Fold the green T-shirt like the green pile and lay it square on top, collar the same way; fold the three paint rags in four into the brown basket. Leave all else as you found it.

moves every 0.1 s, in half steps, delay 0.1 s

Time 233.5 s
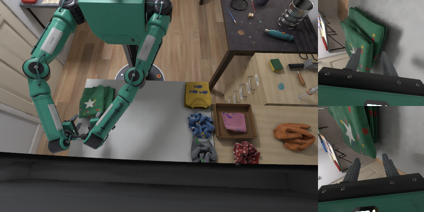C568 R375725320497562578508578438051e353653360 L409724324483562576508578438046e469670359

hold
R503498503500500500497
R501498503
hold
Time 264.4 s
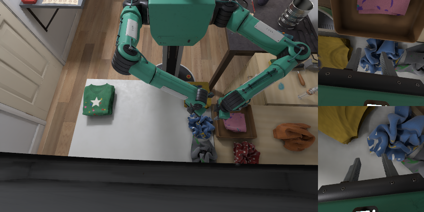C568 R549719327503600501571499429049e466625353 L584719323494600500489500401044e661650377

R500510500499462502500 L499510497499502502500
R498512499498462499495 L496512498499504502500
R498512499498464499500 L498510499
R498512499499464502500 L498510499500504500497
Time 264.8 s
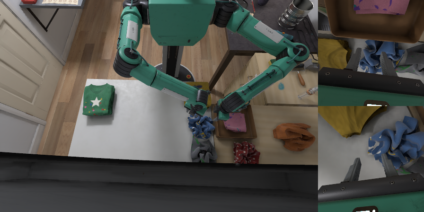C568 R550721326502600501586499449047e467628352 L584722322493600500487499401044e661651377

R500512500499464502500 L498514499
R502514501499462502500 L497516501499504502500
R500516500498462499500e510514497 L496514500
R500516500498464499500e505516498 L498514499497502501500
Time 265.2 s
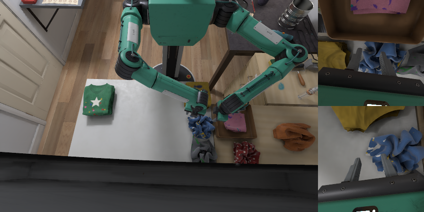C568 R550725326500600501597500475047e467632351 L583725321493600500485499401041e660653376

R498514499499464502503e510518497 L497516501498504499500
R498518499499464502500 L497518501500504500503
R500526500500472500500 L496524500
R500534500500482500496 L496532500499502502495
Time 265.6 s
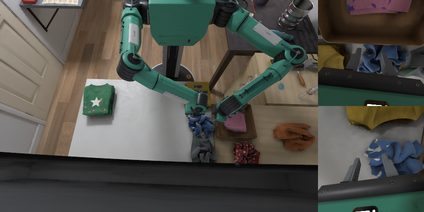C568 R550729325500600500600500501050e469634351 L583729321492600500483499402044e660655376

R500538500498490499500 L495538502e489514491
R501540503498494499500 L495540502500500500500
R499532502 L496530500
R499522502500498500500 L497520501
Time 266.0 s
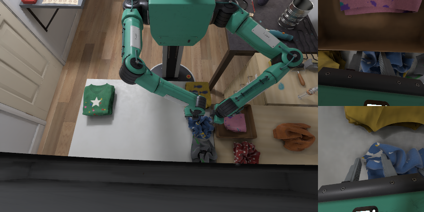C568 R551738325500600500600500508046e470641350 L582738321492600500482499402039e658658375

R499510502 L499510502
L498502504
hold
hold
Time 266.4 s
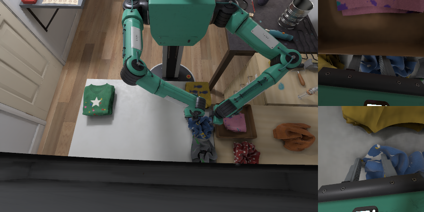C568 R551740325500600500600500509046e471642350 L582740321492600500482499402039e658659375

hold
hold
R497498501
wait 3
L499500502
R497502501 L497502501
R497504501 L497504501
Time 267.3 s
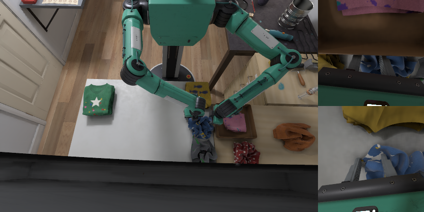C568 R551740325500600500600500509046e471642350 L583740321492600500482499402039e658659375

R497504501 L497504501
R498504504 L499504502
R498504504 L498504504
R499504502
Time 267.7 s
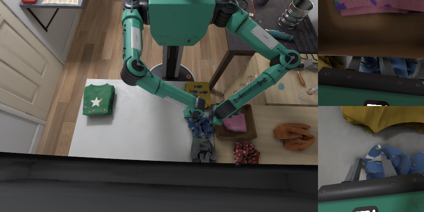C568 R551741325500600500600500509046e471643350 L582741321492600500482498402039e658660375

R497506501 L497504501
hold
hold
R497506501500500500490 L499504502500500500492
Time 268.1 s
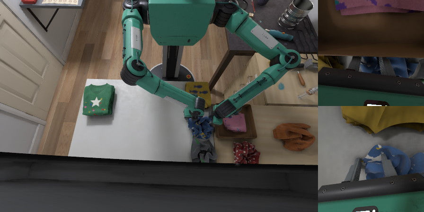C568 R551741325500600500600500509046e471643350 L582741321492600499482498402039e658660375

R497504501500500500490
R497504501499500502496
R499504502499500502503
R499504502500500500492 L498502504503500499495
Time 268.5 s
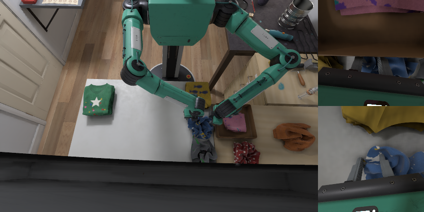C568 R550741325500600499600500509039e471643350 L582741321492600499482497402031e658660375

R499504502500500500490
L498504504
R497504503500500500504
R497504503500500500496 L498504504500500500494
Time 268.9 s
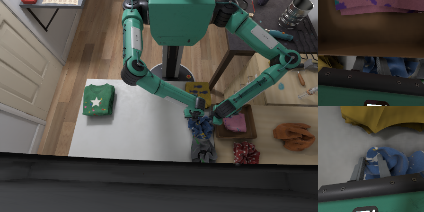C568 R551741325500600499600500509029e471643350 L582741321492600499482498402026e658660375

hold
R497504501
hold
R497504501500500500490 L498504504503500499495
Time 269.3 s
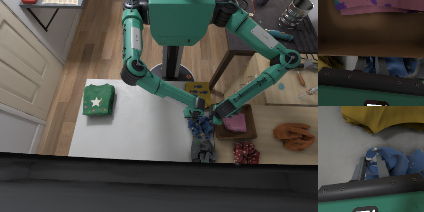C568 R551741325500600499600500509025e471643350 L582741321492600499482497402020e658660375

R497504501500500500490
R497504501500500500504
hold
R497504501500500500490 L499504502500500500494
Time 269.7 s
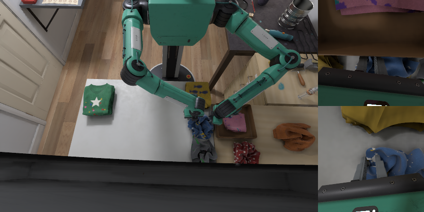C568 R551741325500600499600500509020e471643350 L582741321492600499482498402015e658660375

R497504501500500500490
hold
R498504504500500500503
R498504504500500500497 L498504504503500499497
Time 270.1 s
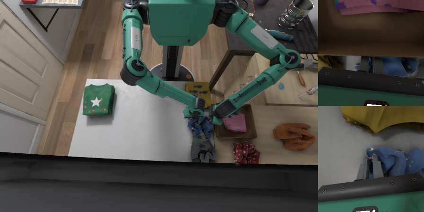C568 R551741325500600499600500509013e471643350 L582741321492600499482497402009e658660375

R497506501500500500494
R497504501 L498504504502500501504
R497504501500500500504
R497504501499500502495 L499504502500500500495
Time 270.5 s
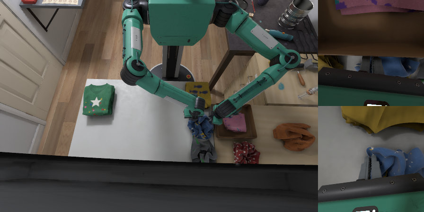C568 R551741325500600499600500509004e471643350 L582741321492600500482498402006e658660375

hold
hold
hold
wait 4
R496490498501508498500 L500488500
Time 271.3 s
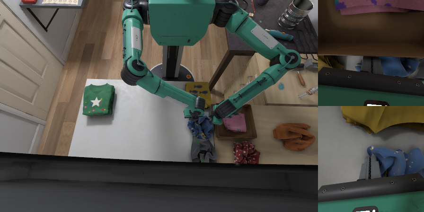C568 R551741325500600499600500509002e471643350 L582741321492600499482498402002e658660375

R494474493501516498500 L497472497502498501500
R490454487502524496500 L495454491
R488442487502530496500 L496442490502496501500
R487438488502532494500 L495438491501496503500
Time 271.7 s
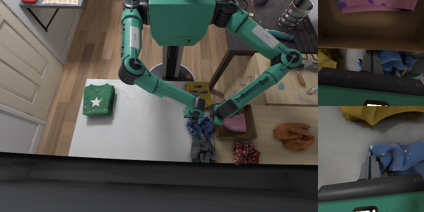C568 R549733322502600500600498492002e467639351 L582733319491600500484499401002e658657374

R489442489502532494500 L494440489501496503500
R489444489502532494500 L493444491502498505500e496476494
R487444488502534494500 L494446489502498505500
R487446488503532493500 L493446491500498504500
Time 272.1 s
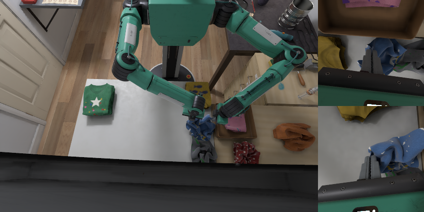C568 R547722320505600501596495471002e463634351 L581722317488599501485499401002e658653374

R489448489503532493500e481474505 L492448493500498506500
R489448491503532493500 L492448493500498506500
R488450493502532494500 L492448493500496504500
R483450493502532494500 L489448495500496504500
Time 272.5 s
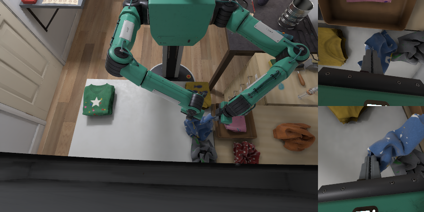C568 R545711317511599501586491449002e458627352 L580711314484599501487499401002e659650374

R483448495503532493500 L488448497501498507500
R479446498504532491500 L486446498501498507500
R478444502506532490500 L485444500501496507500
R474442500506530490500 L480442502501496509500
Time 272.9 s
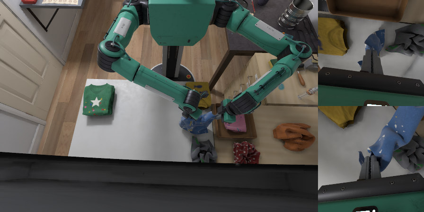C568 R541700316517599501571488430002e452622354 L577700313479598502489499401002e658647374

R471442501506528490500 L475440503501496509500e493476495
R468440500506528490500e458474517 L471440503501494509500
R463442500506530490500 L468442504503494508500
R461446501506530490500 L465448505503496508500
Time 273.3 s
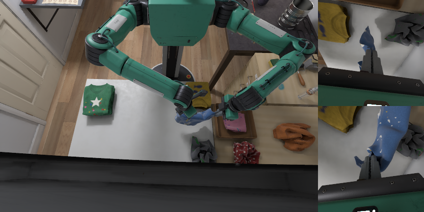C568 R535688316524597501553487416002e442616358 L572688314473596501493499400002e658642374

R459454500506530490500 L464454505501496509500
R452464500507528488500 L459462505501496509500
R450472501508526490500 L454470507501496509500
R443478502508522490500 L448478507501498509500
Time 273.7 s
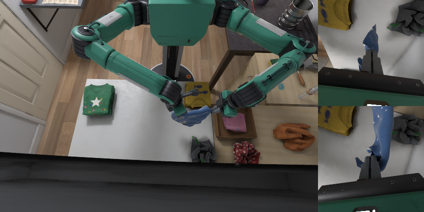C568 R526679315532595500533488406002e430612363 L564679314467594502496500400002e655639371

R439482505507518492500 L445482508501500509500
R436486508506516492500e443504528 L442484511501500507500
R435486512506514492500e444502531 L439486512500500506500
R436486515507514494500 L438488514500500506500
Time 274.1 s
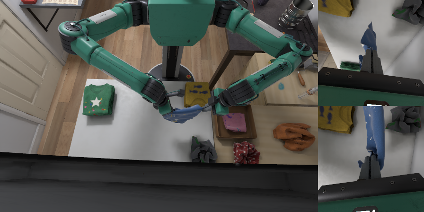C568 R513676316538592500519492402002e418612369 L552675316461592502497501400002e650639367

R436488515507514494500 L438490514500498506500
R436492513507514494500 L438490514500500506500e464498477
R437494515505512493500 L438490514500500506500e465492479
R437494515505512493500 L438492514500500506500
